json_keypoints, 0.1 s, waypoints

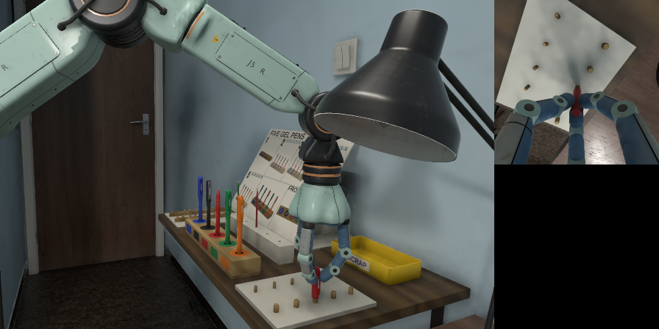R 472 -314 59, 0 1 -100, -21 -98 -1, 7, tips 0 -12 146, 10 6 146, -10 5 146. Base. Camera 31 -698 309, 60 79 -13, 79 -61 2
{"arm": {"points": [472.5, -314.7, 179.0, 475.1, -300.7, 59.1, 469.5, -327.1, 58.9], "thumb": [0.0, -11.7, 146.4], "index": [9.7, 5.8, 145.7], "middle": [-10.0, 5.4, 146.1]}, "base": [0.0, 0.0, 0.000]}

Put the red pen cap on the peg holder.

{"arm": {"points": [472.4, -315.1, 169.6, 474.6, -304.2, 49.7, 470.3, -323.8, 49.5], "thumb": [0.0, -1.9, 141.5], "index": [-1.1, 0.3, 139.7], "middle": [1.9, -2.1, 138.5]}}
